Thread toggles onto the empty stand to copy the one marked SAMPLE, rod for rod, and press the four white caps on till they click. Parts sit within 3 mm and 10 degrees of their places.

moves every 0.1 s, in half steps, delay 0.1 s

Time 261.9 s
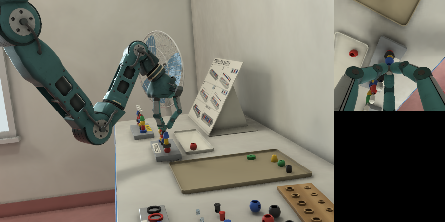C511 R496570558499600505400499494007t500489651i510506652m489506652e446560521

Rt500498500i501501500m499501500
Ri501501499m499501499
Rt500494500i505503500m496503500
R500500500t500489500i511506499m490506500
Rt500489501i510506501m492505501
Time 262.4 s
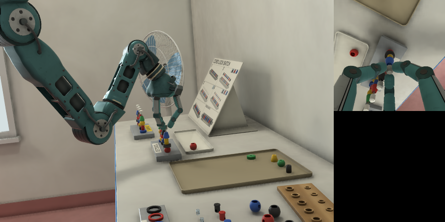C511 R496569558499600505400499494014t500485652i513508652m486508652e447559522

Ri507504500
hold
Rm499501500
hold
R500496500
R500490500
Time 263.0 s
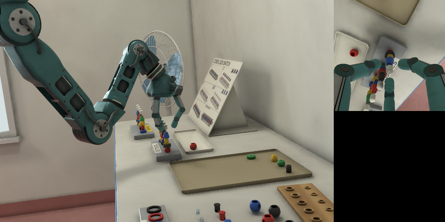C511 R496569558499600505400499494035t500474653i523513652m478513652e447559522

R500476500
R502468496
R512472481500506500500
R524484461500512500500
R538492436500520500500
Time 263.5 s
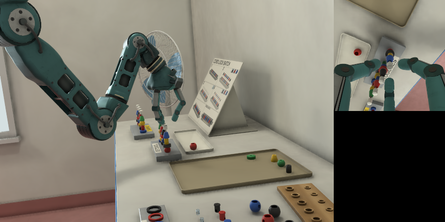C511 R498564555499600505400499497036t500474653i523513652m477513652e450557524

R547494418500526500500
R553494412500528500500
R551496416500526500500
R540498433498522499500
R529498450498516499500
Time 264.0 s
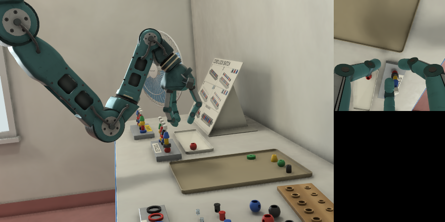C511 R510562535500600506402499518036t500474653i523513652m477513652e456557516

R515498474498508499500
hold
hold
hold
hold
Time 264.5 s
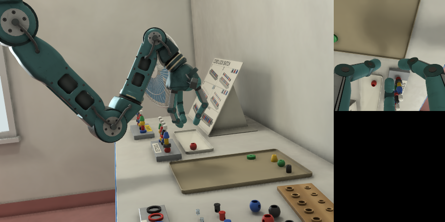C511 R512562530501600505403500524036t500474653i523513652m477513652e459556513

hold
hold
hold
hold
hold
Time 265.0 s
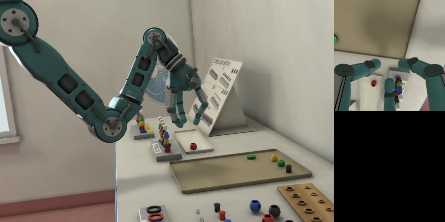C511 R512562530501600505403500523036t500474653i523513652m477513652e459556513

hold
hold
hold
hold
hold
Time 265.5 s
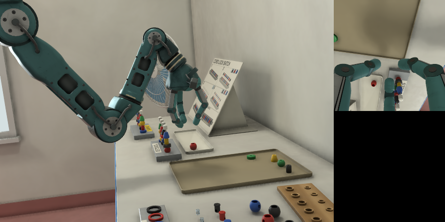C511 R512562530501600505403500523036t500474653i523513652m477513652e459556513

done
